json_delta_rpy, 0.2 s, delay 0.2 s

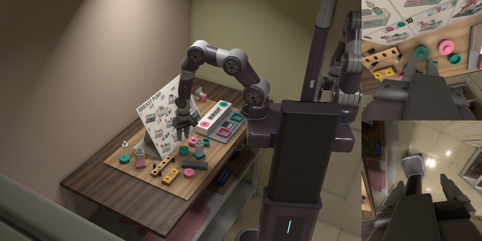R 288 -198 1140, 0 0 -100, 0 -100 0, 94. L 166 515 963, 1 0 -100, 57 -82 1, 29. Base. Camera -1484 383 2250, 81 7 -58, 9 -100 0

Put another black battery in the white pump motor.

{"left": {"position": {"x": -40.9, "y": 22.3, "z": -1.0}, "rotation": {"roll": 0.0, "pitch": 0.1, "yaw": 2.1}}}
